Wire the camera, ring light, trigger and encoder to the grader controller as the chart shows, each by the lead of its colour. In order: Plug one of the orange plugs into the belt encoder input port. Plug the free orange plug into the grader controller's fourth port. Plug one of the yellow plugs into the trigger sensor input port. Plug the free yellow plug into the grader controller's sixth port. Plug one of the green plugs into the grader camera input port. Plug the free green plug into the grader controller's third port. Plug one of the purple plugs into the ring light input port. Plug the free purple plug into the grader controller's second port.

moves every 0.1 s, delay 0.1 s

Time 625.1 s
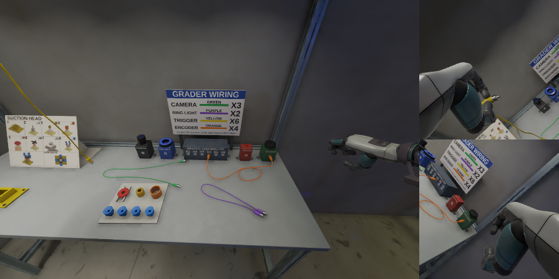C535 R635594359503591542457463583017t524532633i525584635m508554592e675544207 L379475344481593532484530406000t524456633i527429635m509445579e341529268

hold
hold
hold
hold
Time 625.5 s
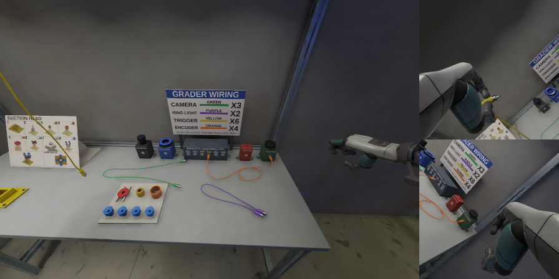C535 R635594359503591542457463583017t524532633i525584635m508554592e675544207 L379475344481593532484530406000t524456633i527429635m509445579e341529268

hold
hold
hold
hold
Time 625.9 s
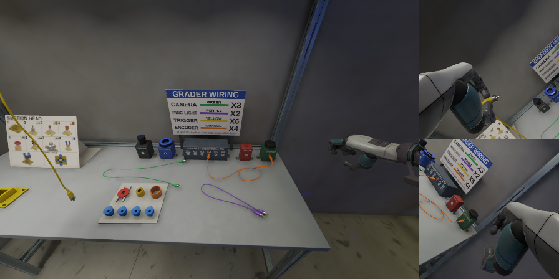C535 R635594359503591542457463583017t524532633i525584635m508554592e675544207 L379475344481593532484530406000t524456633i527429635m509445579e341529268

hold
hold
hold
hold
